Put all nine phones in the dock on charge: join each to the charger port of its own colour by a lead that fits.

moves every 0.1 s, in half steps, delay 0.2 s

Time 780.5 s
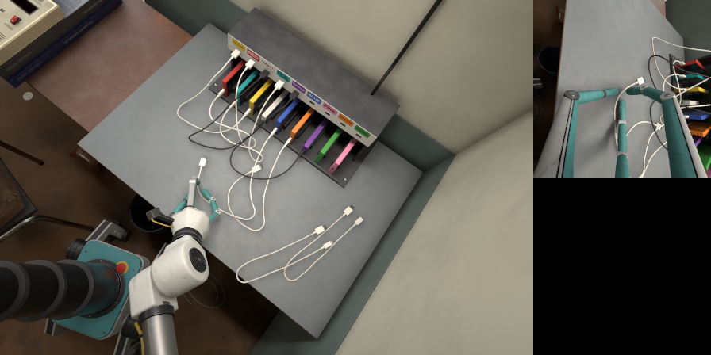C571 R473708312497570571585464539019t500484698i514508700m486509699e482625176

R495474506499506502500t500507498i490494497m511494497
R495474512500514506500i494496498
R494476516501524510500t500497502i506503503m495503503
R495478518501528512500t500497502i503503502m497502502
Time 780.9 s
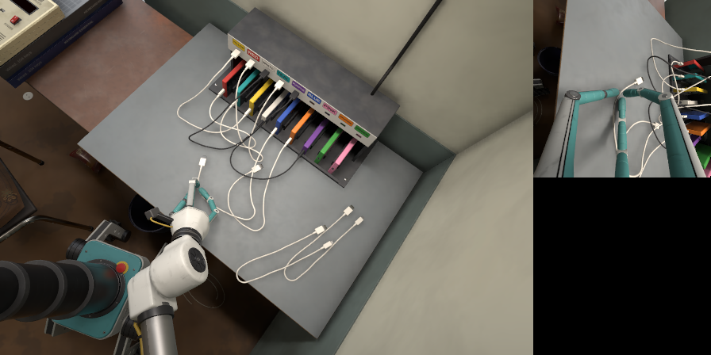C571 R473706312498571571586465538003t500489697i505503697m494503697e482625176

R494480521502530514500t500498502i505504502m495503502
R494480521502532514500
R494482521502532514500
R494480521501532512500
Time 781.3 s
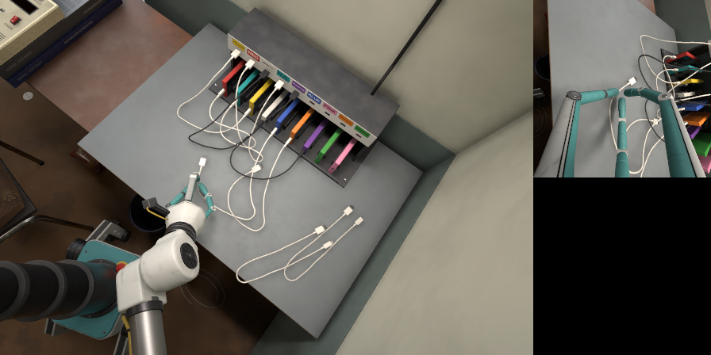C571 R473703315503570571592471524012t500486699i510506699m490506699e474633175

R494480521501530512500
R494482521501528510500
R494486516501522510500
R495488512502518506500
